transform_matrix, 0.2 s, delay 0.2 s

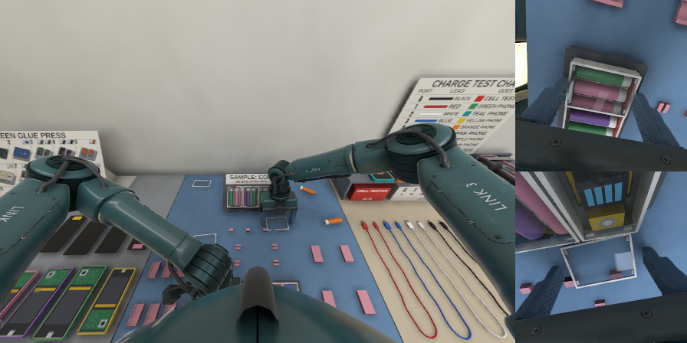R 459 -71 19, -16 -1 -99, 6 -100 0, 95. L 222 82 44, 0 0 -100, 100 0 0, 77. Base. Head 0 41. Camera 113 0 563, 75 0 -66, 0 -100 0
right matrix: 0.985 0.064 -0.163 0.459 0.063 -0.998 -0.011 -0.071 -0.163 0.001 -0.987 0.019; gripper: 0.095
left matrix: -0.004 1.000 0.002 0.222 1.000 0.004 0.003 0.082 0.003 0.002 -1.000 0.044; gripper: 0.077
base: 0.000 0.000 0.000
head: 0.000 0.721

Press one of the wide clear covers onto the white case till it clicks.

right matrix: 0.985 0.063 -0.163 0.459 0.063 -0.998 -0.011 -0.071 -0.163 0.001 -0.987 0.019; gripper: 0.075
left gripper: 0.092
head: -0.002 0.720
